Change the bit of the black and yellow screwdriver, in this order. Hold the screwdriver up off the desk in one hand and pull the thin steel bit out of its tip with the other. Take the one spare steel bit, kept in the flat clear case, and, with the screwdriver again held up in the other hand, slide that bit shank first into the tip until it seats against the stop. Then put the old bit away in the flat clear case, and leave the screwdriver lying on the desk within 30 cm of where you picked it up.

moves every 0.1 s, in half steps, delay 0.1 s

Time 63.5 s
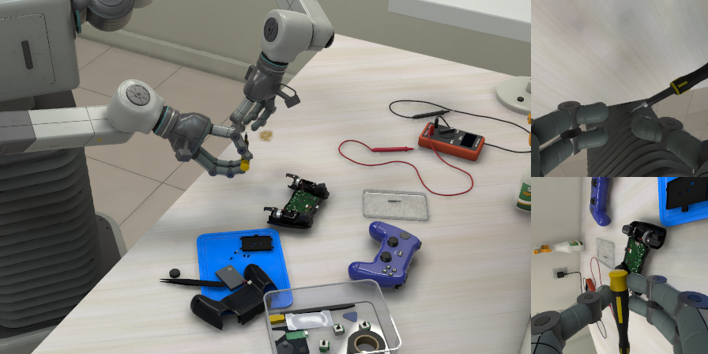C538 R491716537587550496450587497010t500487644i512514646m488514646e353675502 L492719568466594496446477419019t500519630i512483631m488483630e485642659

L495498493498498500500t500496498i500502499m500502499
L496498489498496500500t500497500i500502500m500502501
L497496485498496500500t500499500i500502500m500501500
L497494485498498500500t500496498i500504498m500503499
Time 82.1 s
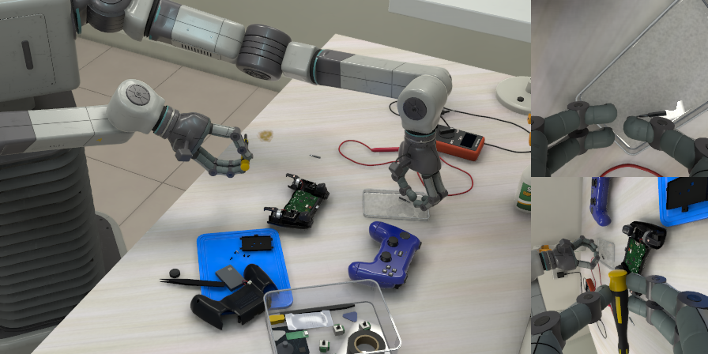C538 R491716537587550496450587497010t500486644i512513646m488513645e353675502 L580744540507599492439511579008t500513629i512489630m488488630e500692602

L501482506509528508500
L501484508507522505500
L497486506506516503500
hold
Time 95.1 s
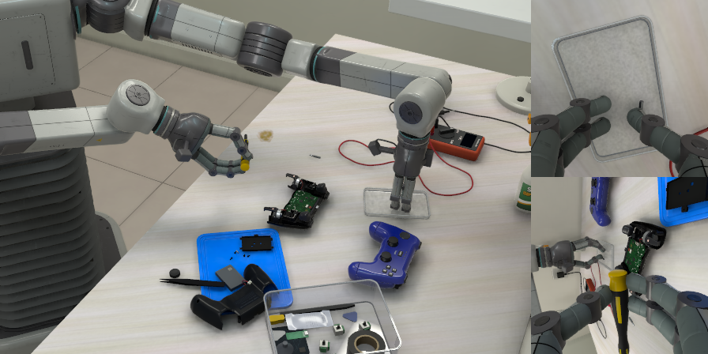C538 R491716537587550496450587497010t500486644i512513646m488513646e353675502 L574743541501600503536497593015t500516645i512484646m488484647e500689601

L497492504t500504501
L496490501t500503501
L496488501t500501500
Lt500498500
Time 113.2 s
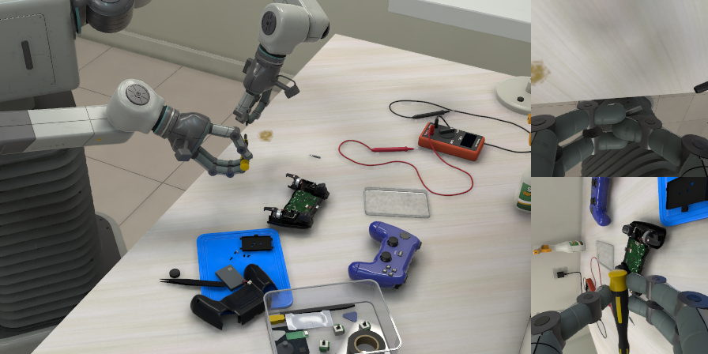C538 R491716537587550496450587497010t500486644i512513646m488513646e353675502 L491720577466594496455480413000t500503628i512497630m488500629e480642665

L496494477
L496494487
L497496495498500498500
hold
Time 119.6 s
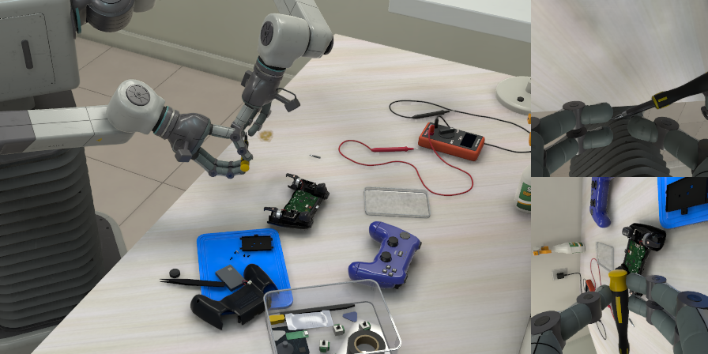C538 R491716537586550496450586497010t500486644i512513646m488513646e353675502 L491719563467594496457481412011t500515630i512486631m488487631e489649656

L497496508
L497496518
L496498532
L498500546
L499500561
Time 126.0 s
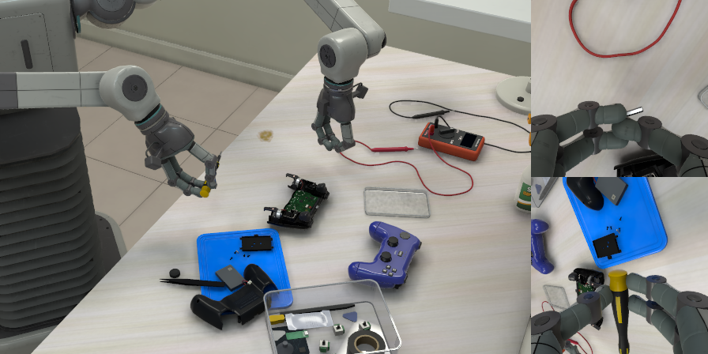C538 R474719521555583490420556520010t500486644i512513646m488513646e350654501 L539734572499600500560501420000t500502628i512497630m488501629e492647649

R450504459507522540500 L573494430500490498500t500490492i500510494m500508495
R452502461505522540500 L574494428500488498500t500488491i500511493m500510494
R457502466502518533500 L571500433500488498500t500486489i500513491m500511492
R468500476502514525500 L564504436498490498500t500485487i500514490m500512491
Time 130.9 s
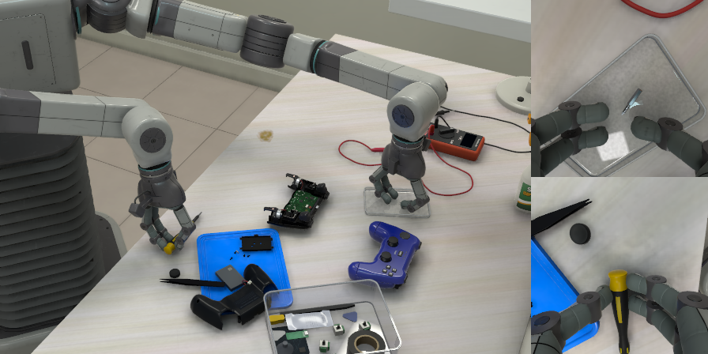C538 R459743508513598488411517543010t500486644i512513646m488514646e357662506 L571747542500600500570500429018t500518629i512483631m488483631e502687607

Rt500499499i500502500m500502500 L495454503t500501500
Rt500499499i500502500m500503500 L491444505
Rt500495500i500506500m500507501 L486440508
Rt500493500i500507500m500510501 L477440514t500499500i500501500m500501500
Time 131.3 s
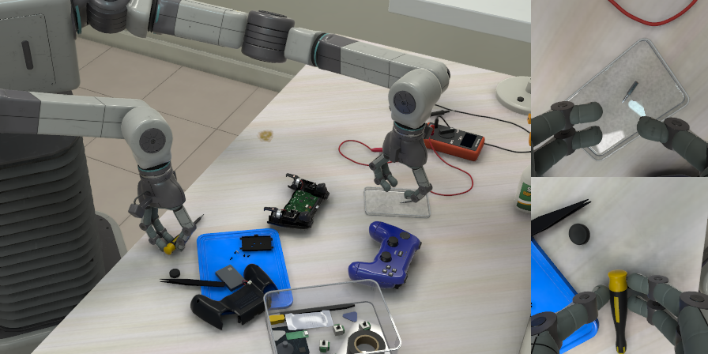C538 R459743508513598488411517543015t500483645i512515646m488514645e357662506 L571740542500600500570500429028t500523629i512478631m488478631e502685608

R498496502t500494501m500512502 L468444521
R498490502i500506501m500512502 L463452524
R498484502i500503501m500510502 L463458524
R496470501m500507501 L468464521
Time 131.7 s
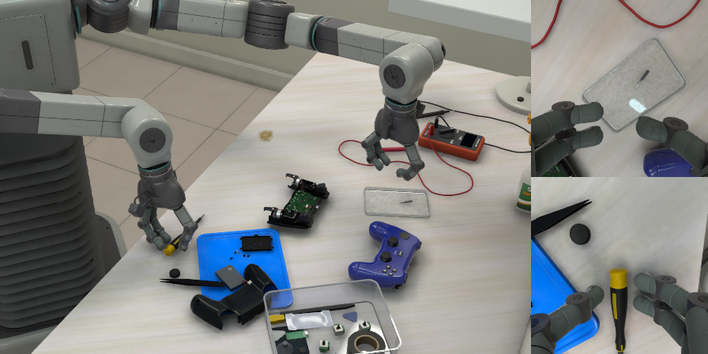C538 R459743508513598488411517543027t500476645i512521646m488521646e357662506 L566728545500600500570500429027t500523629i512479631m488479631e503681617

R496456501m500498500 L477474516
R496438501i500499500m500495500 L486484510
R497424504e499468506
R496410501e499458508
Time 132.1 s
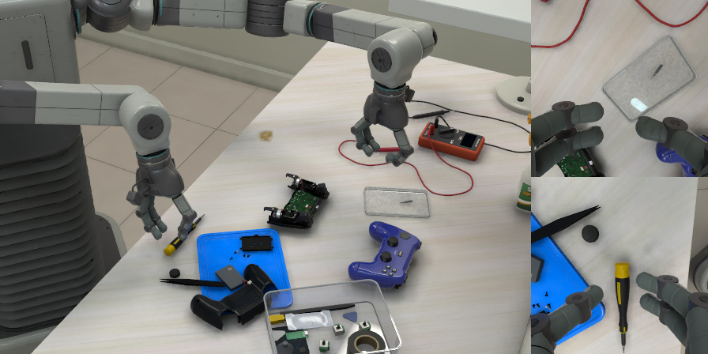C538 R459734508513598488411517543032t500476646i512524647m488526647e356658505 L560722549500600500570500429027t500522629i512479631m488479631e503678623

R496408501e499464508
R496424501e501474508
R498446502
R498468502
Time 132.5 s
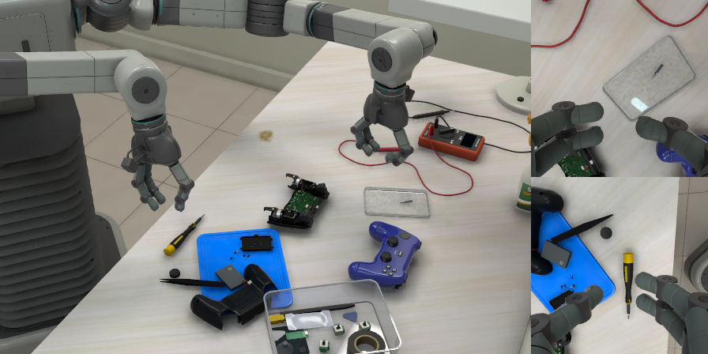C538 R458717508513598487411518543030t500476646i512523647m488523647e354649506 L560722549500600500570500429027t500522629i512479631m488479631e503678623

hold
hold
hold
hold
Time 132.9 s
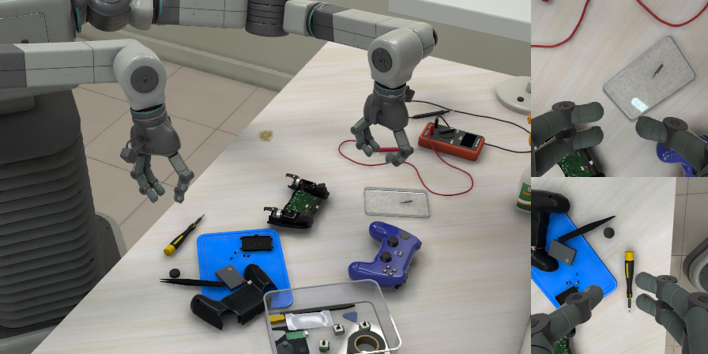C538 R458713508513598488411517543030t500476646i512523647m488523647e354648506 L560722549500600500570500429027t500522629i512479631m488479631e503678623

hold
hold
hold
hold
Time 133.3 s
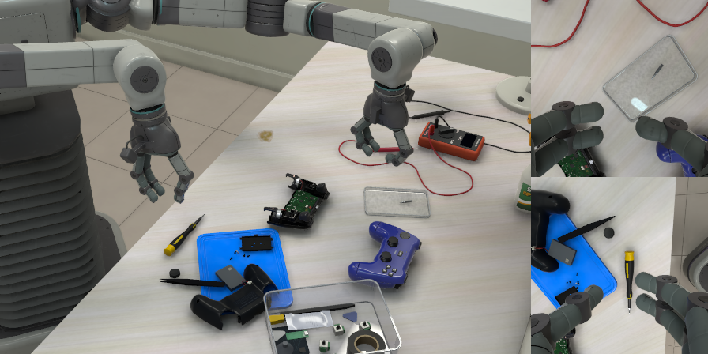C538 R458713508513598488411517543030t500476646i512523647m488523647e354648506 L560722549500600500570500429027t500522629i512479631m488479631e503678623

hold
hold
hold
hold
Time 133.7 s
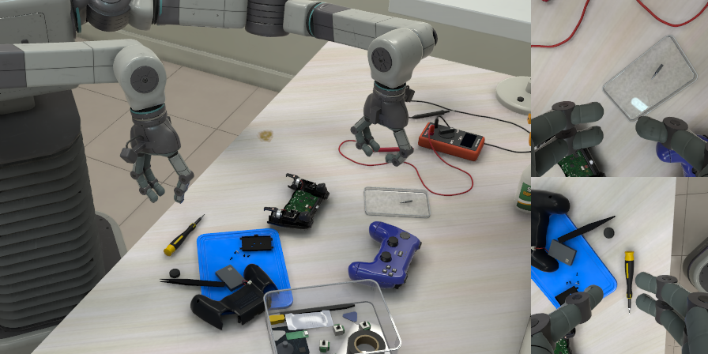C538 R458713508513598488411517543030t500476646i512523647m488523647e354648506 L560722549500600500570500429027t500522629i512479631m488479631e503678623

done
